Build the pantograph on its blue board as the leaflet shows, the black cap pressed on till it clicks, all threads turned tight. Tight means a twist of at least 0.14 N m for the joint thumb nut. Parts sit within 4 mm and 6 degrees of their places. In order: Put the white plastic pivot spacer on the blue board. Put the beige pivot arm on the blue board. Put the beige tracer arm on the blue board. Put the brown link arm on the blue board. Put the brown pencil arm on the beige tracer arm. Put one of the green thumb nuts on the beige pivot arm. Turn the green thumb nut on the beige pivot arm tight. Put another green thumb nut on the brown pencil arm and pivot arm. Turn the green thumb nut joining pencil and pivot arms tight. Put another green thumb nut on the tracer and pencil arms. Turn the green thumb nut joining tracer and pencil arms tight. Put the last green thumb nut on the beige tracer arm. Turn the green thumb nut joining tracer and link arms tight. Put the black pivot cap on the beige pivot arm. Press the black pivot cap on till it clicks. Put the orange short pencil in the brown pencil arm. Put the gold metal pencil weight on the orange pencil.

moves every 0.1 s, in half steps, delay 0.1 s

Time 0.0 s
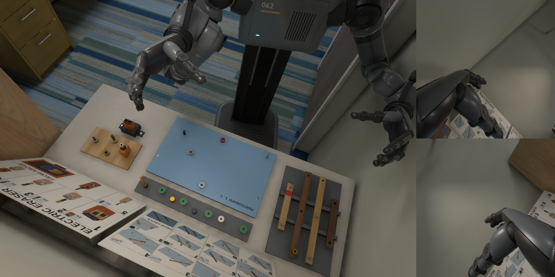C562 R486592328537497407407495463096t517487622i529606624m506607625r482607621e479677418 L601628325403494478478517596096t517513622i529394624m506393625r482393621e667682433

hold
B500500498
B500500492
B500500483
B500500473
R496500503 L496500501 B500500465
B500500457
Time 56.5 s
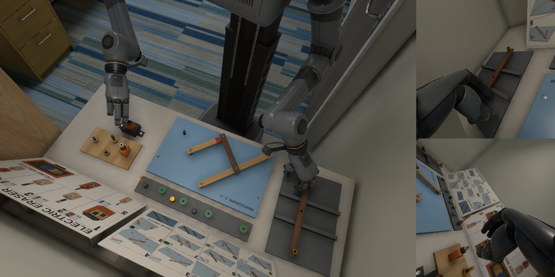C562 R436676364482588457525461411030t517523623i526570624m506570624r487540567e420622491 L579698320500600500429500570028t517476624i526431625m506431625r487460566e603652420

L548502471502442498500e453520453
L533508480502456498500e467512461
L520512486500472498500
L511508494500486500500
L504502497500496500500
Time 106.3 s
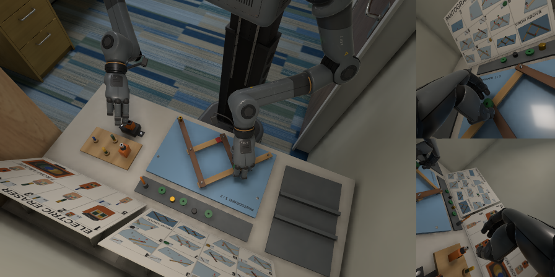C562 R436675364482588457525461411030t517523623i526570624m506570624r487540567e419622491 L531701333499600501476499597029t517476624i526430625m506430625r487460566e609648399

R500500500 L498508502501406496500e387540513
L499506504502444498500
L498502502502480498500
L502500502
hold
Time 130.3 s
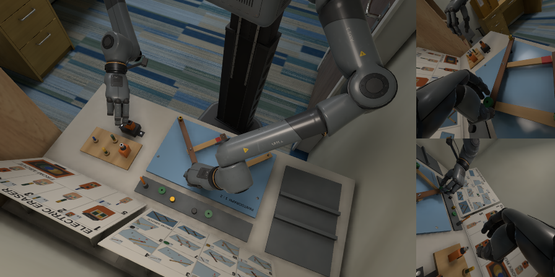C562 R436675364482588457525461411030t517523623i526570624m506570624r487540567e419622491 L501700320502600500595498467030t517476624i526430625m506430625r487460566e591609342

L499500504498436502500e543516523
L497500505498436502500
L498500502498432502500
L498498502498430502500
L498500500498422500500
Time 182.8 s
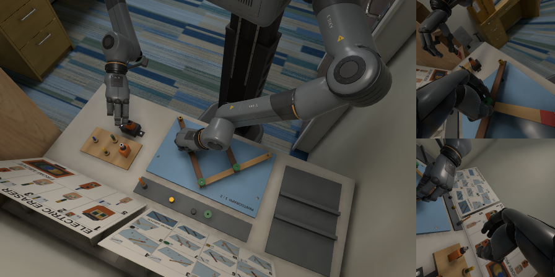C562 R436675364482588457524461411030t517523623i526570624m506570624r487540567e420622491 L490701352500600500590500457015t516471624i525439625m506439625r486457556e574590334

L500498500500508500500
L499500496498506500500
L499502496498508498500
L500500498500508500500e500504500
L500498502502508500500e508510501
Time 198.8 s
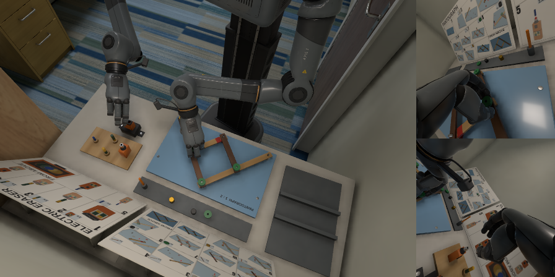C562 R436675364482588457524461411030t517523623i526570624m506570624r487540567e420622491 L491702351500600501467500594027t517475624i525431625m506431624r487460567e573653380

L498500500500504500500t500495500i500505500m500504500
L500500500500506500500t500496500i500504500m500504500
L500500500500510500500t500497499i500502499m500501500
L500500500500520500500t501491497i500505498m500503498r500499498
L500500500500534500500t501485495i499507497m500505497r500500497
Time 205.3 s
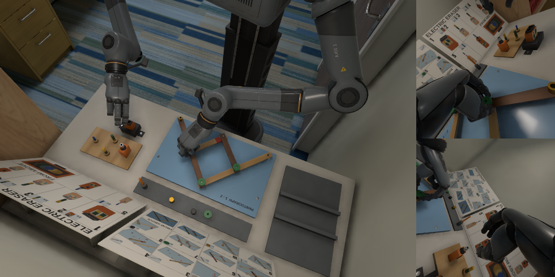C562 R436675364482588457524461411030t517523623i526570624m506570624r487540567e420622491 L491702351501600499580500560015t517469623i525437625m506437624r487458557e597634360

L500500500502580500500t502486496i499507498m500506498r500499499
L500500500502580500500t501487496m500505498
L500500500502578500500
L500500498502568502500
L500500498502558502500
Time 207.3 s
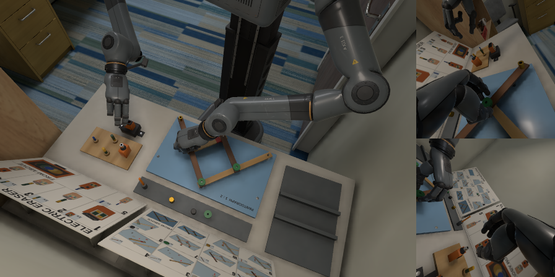C562 R436676364482588457524461411030t517523623i526570624m506570624r487540567e420622491 L490701352501600501599499515026t514474623i526430625m506434623r487458557e596616347

L501498496496402501500t502501501m500498501r500501505
L499498494496402501500t501500500r500501505e481586566
L499500496498402500500r500501505
L499500496498400500500e444574562
L501502496498400498500
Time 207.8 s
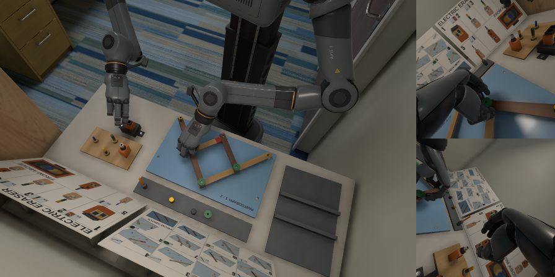C562 R436676364482588457524461411030t517523623i526570624m506570624r487540567e420622491 L490701352500600502551499586029t517476623i526430625m506431625r487460566e595639364

L501504496498402498500
L502508498498402498500e415548563
L504506497496410499500e420534552
L504502497498444498500
hold
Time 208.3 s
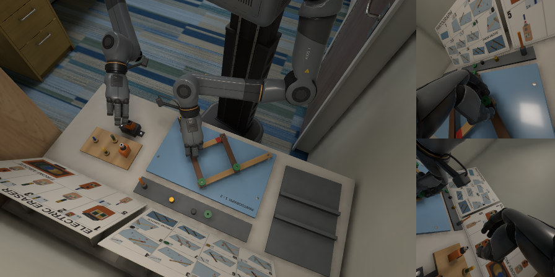C562 R436676364482588457524461411030t517523623i526570624m506570624r487540567e420622491 L490702352499600501471499596029t517476623i526430625m506431625r487460567e575653380

hold
Li500502499
L508502499498500498500t500496501i499506500
L506502499498502498500t500496500
L506500499500502498500t500495500i499506500
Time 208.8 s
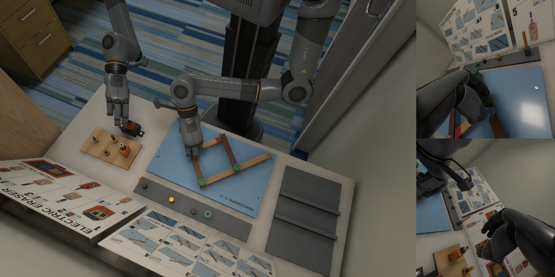C562 R436676364482588457524461411030t517523623i526570624m506570624r487540567e420622491 L490702352500600501470499595027t517475624i525431625m506431625r487460567e573654381

L506502499500502500500t500494500i499506499
L506502499500504500500
L506500501500506500500t500497499i500506498m500503499
L506502499500518498500t501488496i499509497m500508498r500500498
L504502499498532498500t502481493i499512496m500511496r500500497
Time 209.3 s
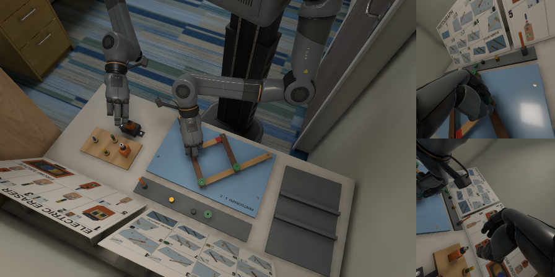C562 R436676364482588457524461411030t517523623i526570624m506570624r487540567e420622491 L490702352500600501476499597018t517469623i525437625m506432624r487460567e574653381

L504500499498552500500t502480493i499513496m500510497r500500497
L504500499500570502500t501480493i499513496r500500497e565466452
L504500499500578500500m500509497r500500497
L504500499500580500500r500500497
L502500498500580500500r500500497e556442448
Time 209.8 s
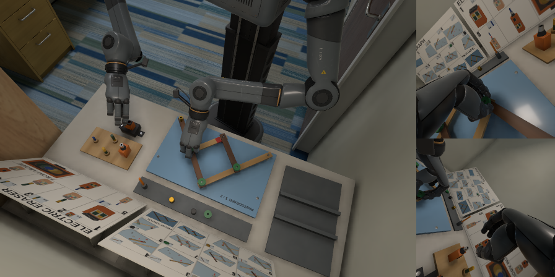C562 R436675364482588457524461411030t517523623i526570624m506570624r487540567e420622491 L490702352501600500533500594014t518467623i525439624m506435624r487460562e587646371

L502500498502578502500
L502500498502578502500t501481493r500499497
L502500498500576502500
L502500498500558502500e511446458
L501500496500538502500t501482494i499510497m500508497r500499499
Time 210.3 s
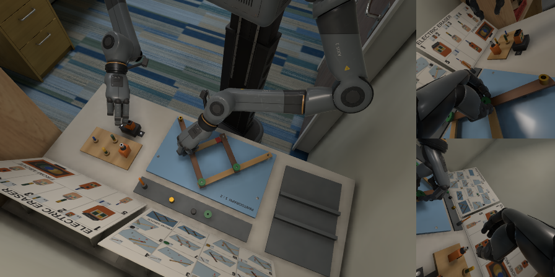C562 R436675364482588457524461411030t517523623i526570624m506570624r487540567e420622491 L490702352501600500587500550014t517468623i525439624m506435624r487459557e598631358

L499500496500528500500
L500500500500498500500
hold
hold
hold
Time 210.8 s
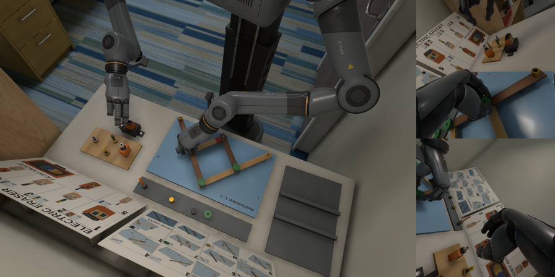C562 R436675364482588457524461411030t517523623i526570624m506570624r487540567e420622491 L490702352500600500591500541014t516468623i525440624m506434624r487458557e599627355

L500500498500500500500
Lt503484494i499509497m500507497r500499499
L499500496500508500500t502489497i500506498m500504498
L499500494500518500500
L499500494500532500500t501488497
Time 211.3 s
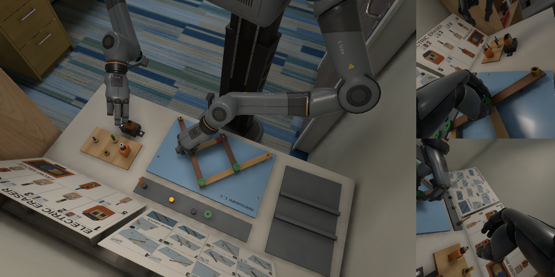C562 R436675364482588457524461411030t517523623i526570624m506570624r487540567e420622491 L490702352500600500593500537015t517468623i525439624m506435624r486457556e599626354

L499500496500546500500t501484495i499508497m500506498
L500500498500560500500t501482494i499509497m500507498
L500500498500570500500t502480493i499510497e448408436
L499500496500564500500
L500500498502550500500t499482494i499513495m500505498e440418456
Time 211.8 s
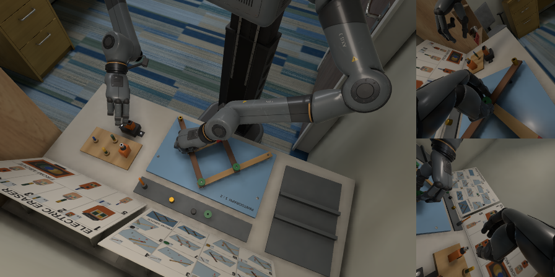C562 R436675364482588457524461411030t517523623i526570624m506570624r487540567e420622491 L490702351500600499599500488015t520468623i525436626m506437624r486457556e593611343

L500500502502544500500t496483494i499513495m500503498
L499500506502542500500e409412467
L501500504502530498500i499516495m500499500
L501502506500518498500t501482494i498519494m500500501e441452490
L503502508500510498500i499518494m500503499
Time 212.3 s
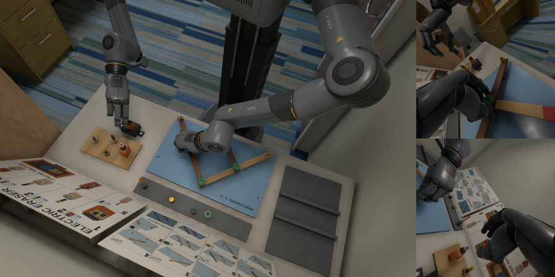C562 R436676364482588457524462411030t517523623i526570624m506570624r487540567e420622491 L489702350499600500590501456015t515468623i525433626m506439622r486457556e574590334

L503502508500508498500
L504502510502508498500e482490499
L504502510502510498500t504484495i499517495m500501500e490498500
L504502510500510498500e500508500
L506502509500508498500t504486496e508516501
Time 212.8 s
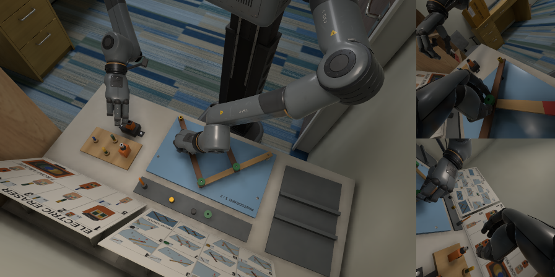C562 R436676364482588457524462411030t517523623i526570624m506570624r487540567e420622491 L489702350499600499587501450013t515467623i525434626m506442621r486457556e568587334

L506502511502508498500i499516495m500499500
L506502511502510498500t503488497m500499501
L506502511502510498500i499515496m500498501
L506502511502508498500t502487496i499514496
L506502511502508498500i499513496
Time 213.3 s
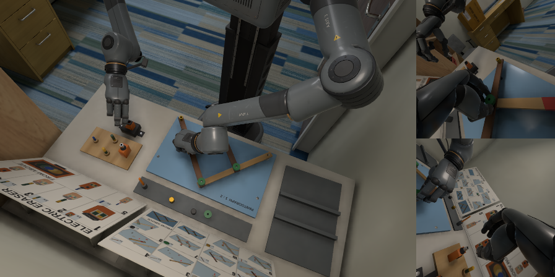C562 R435676364482588457524462411030t517523623i526570624m506570624r487540567e419623491 L489702350498600499583501445014t517468623i525434626m506441622r486457556e571590334

L506502511502510498500t501488496m500499500
L508502513502510498500t501489497
L508502513502508498500
L508502513502510498500t501487496
L508502513502510498500t501486496i499514496m500501500
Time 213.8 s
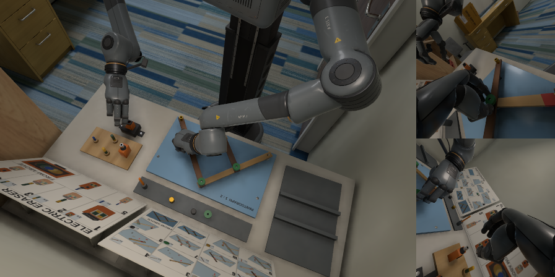C562 R435676364482588457524462411030t517523623i526570624m506570624r487540567e419623491 L488702350498600499580500440015t517468623i525434626m506440622r486457556e572592334

L508502513502510498500
L510502512502510498500
L511502514504510497500t501487496
L511504514503510495500t501488496i499513496m500499500
L511502514501510496500t501489497
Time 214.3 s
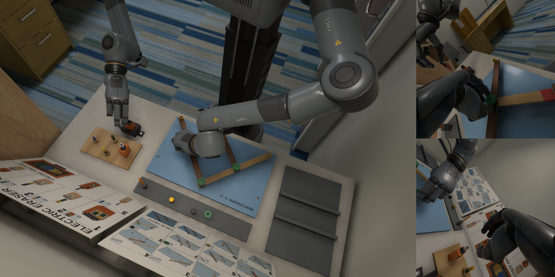C562 R435676364482588457524462411030t517523623i526570624m506570624r487540567e419623491 L488702350498600499576501435013t517467623i525434626m506441622r486457556e573594334

L511502514502512498500t501490497
L513504514502520498500
L513502516504528497500t501488496i499514496m500501500
L513502516503530495500
L517504515503530495500
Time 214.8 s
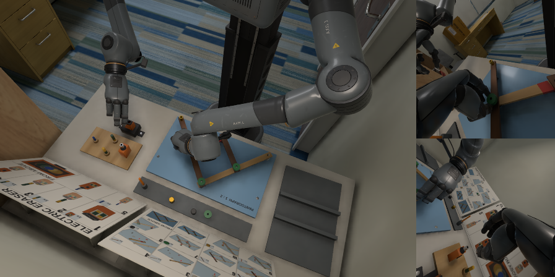C562 R435676364482588457524462411030t517523623i526570624m506570624r487540567e419623491 L487702350497600499565501424011t515465622i525435626m506440622r486457556e572597335

L519504515501524496500t503492498i499510497
R507496503 L522504512501514496500t503494499i499509497
Lt502507503i500502499m500498502r500502508
L524506512t502509503
L505498503500500500500t502509503i500503499 B500500500
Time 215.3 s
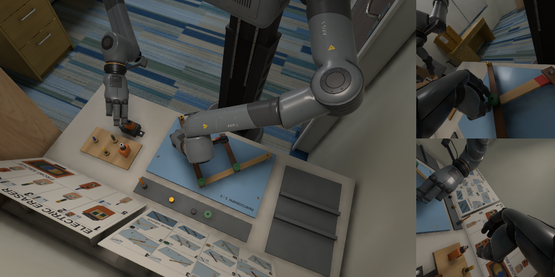C562 R435676364482588457524461411030t517523623i526570624m506570624r487540567e419623491 L487701350497600499556501417010t516464623i525436625m506439623r487459560e570600335

Lr500501505
L506498501t503505501i500503499
Lt502502500i500501500
hold
R496502501 Li500500499m500498500
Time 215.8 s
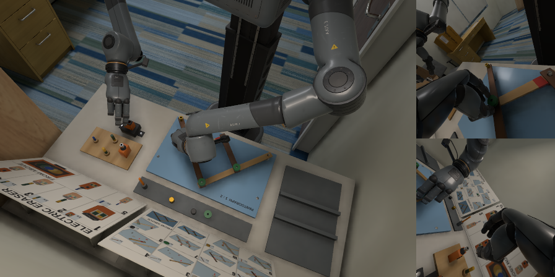C562 R436675364482588457524461411030t517523623i526570624m506570624r487540567e419623491 L487701350497600499556501417018t518473625i525438625m506439624r487460567e570600335

R498500502 L509504505502498498500t500505499i501493500m500493501
L518506509503496495500t500506499i501491500m500492501
L517506507501492496500t500506499i501491500
L509500503500488498500t500502499i500497500m500498500
R502500498 L502496500500470498500
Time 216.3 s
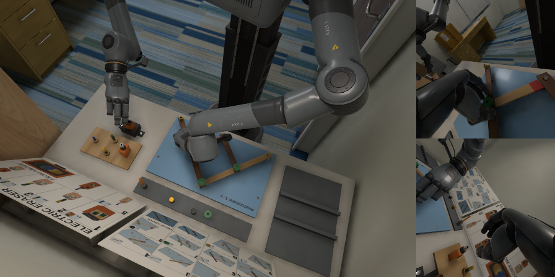C562 R435675365482588457524461411030t517523623i526570624m506570624r487540567e419622491 L490702352499600500560500420032t518478623i526429624m506431625r487460567e571600335

L500492498500448500500t499498500i500501500e513460494
L500492500500450500500i500501500
L500494500500462502500
L500500500500470500500e493472497
L500500500500474500500t500499500
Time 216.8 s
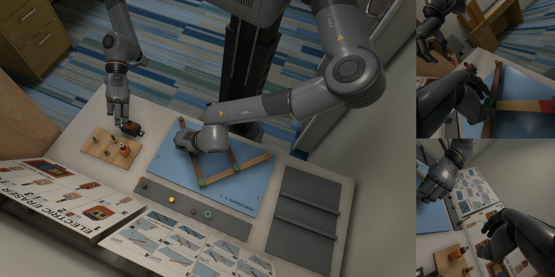C562 R436675364482588457524461411030t517523623i526570624m506570624r487540567e419623491 L490701351500600500585500447030t517477623i526430624m506431625r487460567e573591334

L501500504500476502500
L501500504502474502500
L502500502500472500500
L502498498498472500500
L500500500498466500500
